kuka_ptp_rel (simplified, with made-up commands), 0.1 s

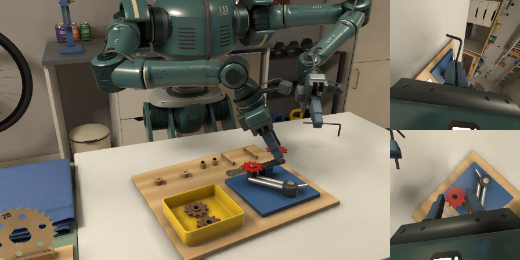R joints 77 21 -79 82 -100 65 -6, 553 20 895, 21 45 -87, 90 -43 0, 50. L joints 104 57 -126 126 9 -40 4, 515 161 926, 80 -35 -49, 45 -19 87, 3. Torso joints 347. Base. Camera 1187 -393 1271, -87 29 -41, 32 95 -1

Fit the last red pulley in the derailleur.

R: PTP_REL {A1 -0.01, A2 -0.35, A3 -0.03, A4 -0.37, A5 -0.06, A6 -0.06, A7 -0.02}
R: GRIP(41.2)
L: GRIP(0.4)
